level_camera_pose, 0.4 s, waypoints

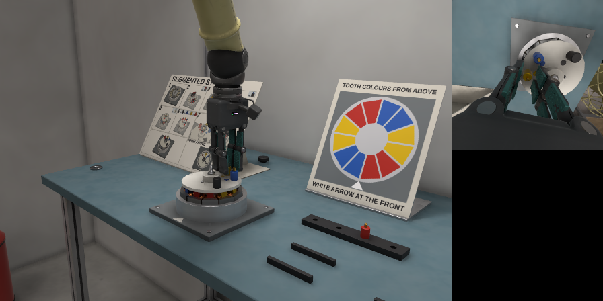R 2 262 874, 0 100 1, -82 0 -57, 26. Base. Camera 368, 0 26 97, 100 0 0
R501565469500600501418500443026 B500500500

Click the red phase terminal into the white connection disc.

R506556465500600501419500441026
